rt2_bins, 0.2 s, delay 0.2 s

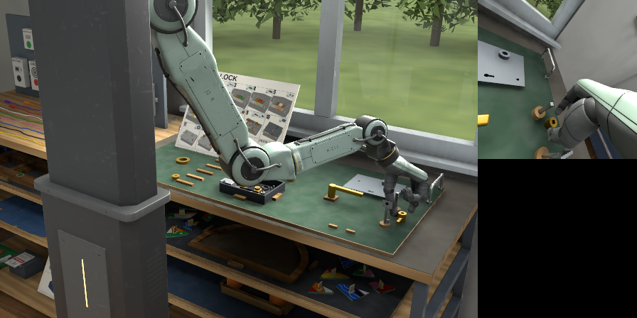R 599 -380 52, -7 -8 -99, 76 -65 0, 18, tips 19 30 149, 20 83 150, 8 52 89, -13 48 80. Base. Camera -800 -758 735, 78 51 -37, 55 -83 1

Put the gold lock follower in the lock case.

0 128 128 127 128 128 128 215 128 128 128 128 128 128 128 128 128 128 128 128 128 128 128
